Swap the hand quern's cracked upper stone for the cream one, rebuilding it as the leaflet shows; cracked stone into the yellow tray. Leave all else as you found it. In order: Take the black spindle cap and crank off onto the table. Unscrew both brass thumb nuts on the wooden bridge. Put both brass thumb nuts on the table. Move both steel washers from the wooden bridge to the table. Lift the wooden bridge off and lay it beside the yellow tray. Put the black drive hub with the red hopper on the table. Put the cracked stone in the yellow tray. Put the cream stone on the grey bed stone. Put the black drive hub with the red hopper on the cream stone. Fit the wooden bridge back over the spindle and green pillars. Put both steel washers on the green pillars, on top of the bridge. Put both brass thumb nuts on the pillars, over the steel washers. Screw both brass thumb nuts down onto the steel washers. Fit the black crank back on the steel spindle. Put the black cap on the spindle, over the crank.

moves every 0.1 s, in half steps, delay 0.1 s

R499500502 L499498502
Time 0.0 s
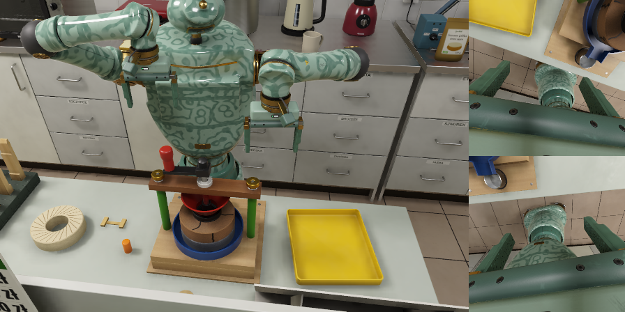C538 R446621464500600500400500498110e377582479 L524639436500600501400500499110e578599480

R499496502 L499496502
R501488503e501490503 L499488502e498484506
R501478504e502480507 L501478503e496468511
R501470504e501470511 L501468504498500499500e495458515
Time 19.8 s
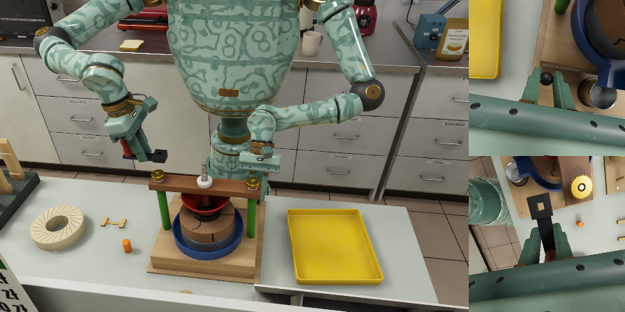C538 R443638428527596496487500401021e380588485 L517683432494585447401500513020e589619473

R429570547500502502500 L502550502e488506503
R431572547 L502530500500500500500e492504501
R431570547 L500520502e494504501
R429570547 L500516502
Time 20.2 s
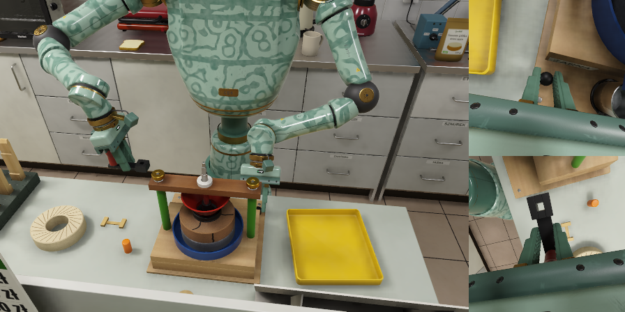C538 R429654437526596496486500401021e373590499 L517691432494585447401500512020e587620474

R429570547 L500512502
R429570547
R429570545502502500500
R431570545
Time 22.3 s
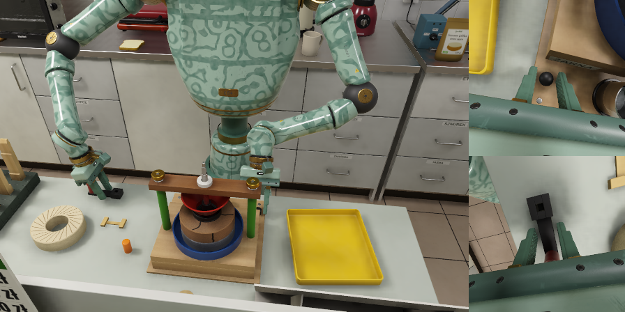C538 R402694454526596496485500401032e372598514 L517691433494585447401500512031e588620474

R488442499 L503450522502504500500
R491424495500506500500 L501438522502512500500e527480493
R512418482500532504500 L495438509504540500500
R534420466503560506500 L489446495508572497510
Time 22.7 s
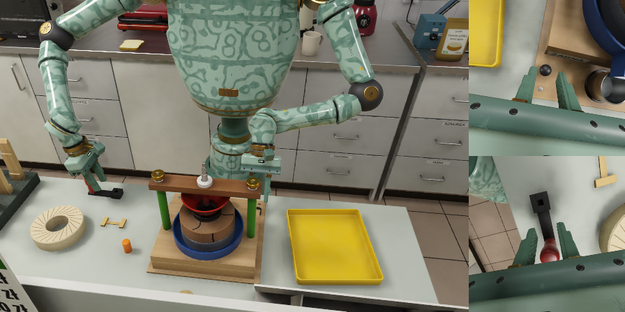C538 R400681454526597495481500402032e368589517 L517680437490585449402500519031e594616472

R551424454503574506500 L488452483511590493500
R558426449503578506509 L487452479511594493500
R560428450505580505500 L487448477509594491500e516404436
R561428452507582505500 L489448477507592491500
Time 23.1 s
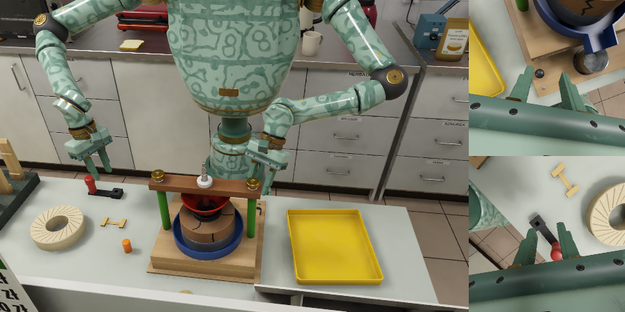C538 R411665444515598486434500425041e368588511 L515670434467590470433501574041e601597460

R559428453506584503500 L491448477505590489500
R561428452506582503500 L493448477505590489500
R561430452508582501500 L493448477503590488500
R561430452510582499500 L495448476501590488500
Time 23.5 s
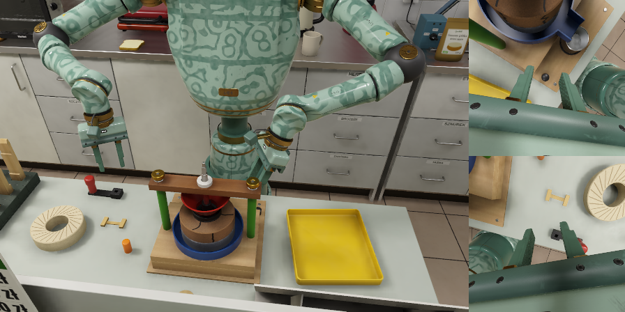C538 R423649434503599486403500475041e375590495 L513660429463593497492501600041e597582450

R563430454510582499500 L497448476499590488500
R565432454508582499500 L499448476497592488500
R571440451508584497500 L499448476493592489500
R574452447507586495500 L499450474491592491500
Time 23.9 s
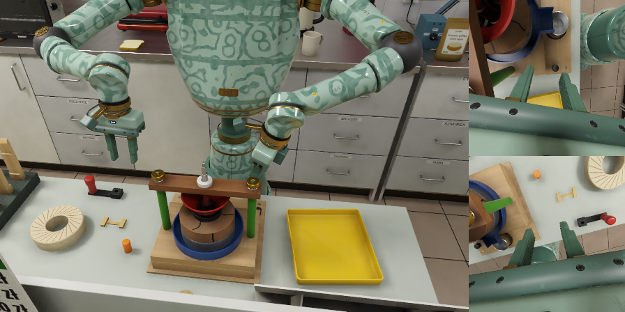C538 R437635424497600493406500534041e387583475 L513649424476596516556500583041e588575443

R578464444507584493500 L499452472491592493500
R578476446505578493500 L501454472489590493500
R565488456503562494500 L501456472487590495500
R547496470502542496500 L499460472488590497500
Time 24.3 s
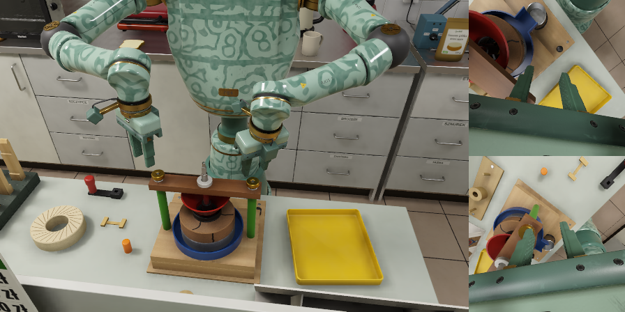C538 R453628412498600500440499580041e402576462 L513639417493598519595501531041e579570439

R522498485500522498500 L499466472488590497500
R505500495498508498500 L497472472488590499500
L496476470488590503500
L496480470489588505500
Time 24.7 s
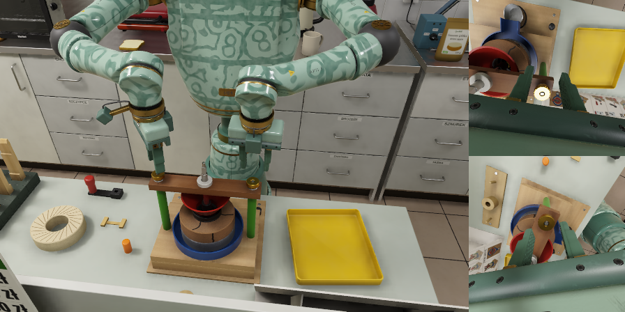C538 R457628409500600500453499588041e405576460 L513632412503599513596500473041e574569438

L499484472489588507500
L497490474491588509500e504514503
L497494476493580509500
L496496480493568507500
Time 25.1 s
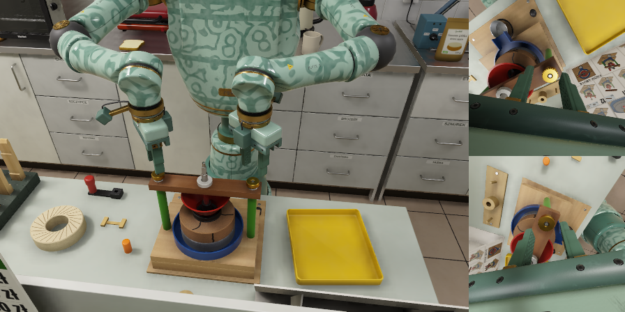C538 R457628409500600500453500588041e404576460 L512629405502600502553501416041e574573438

L497500490497540504500
L500500498498514502500
hold
hold
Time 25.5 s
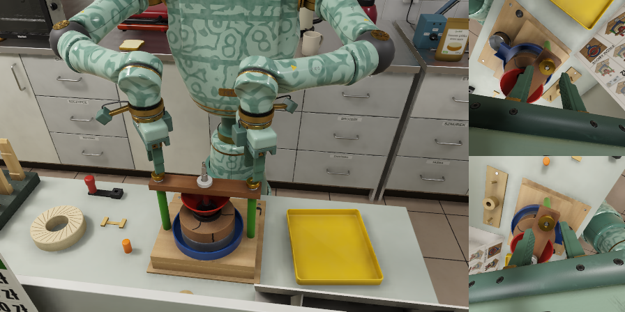C538 R457628409500600500453500588041e404576460 L511629403500600500531500405041e574575439

hold
hold
R500508500500524500500 L500508500500526500500
R500520500500546500500 L500520498500550500500
R502530500500542500500 L498530498500548500500
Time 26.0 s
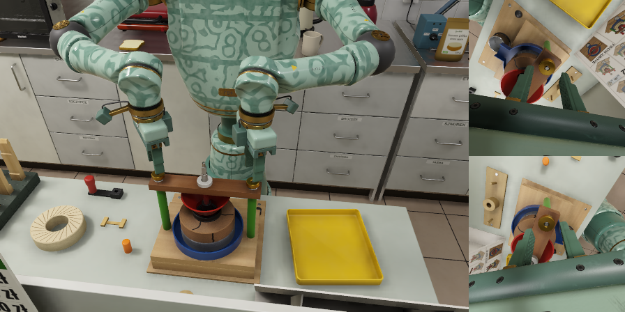C538 R457629409500600500463500593041e405576460 L511630403500600500519500402041e574577439

R500532502500524500500 L498532500500532498500
R500528502500510500500 L500528502
R500520502 L500522502500504500500
R500510500 L500512500
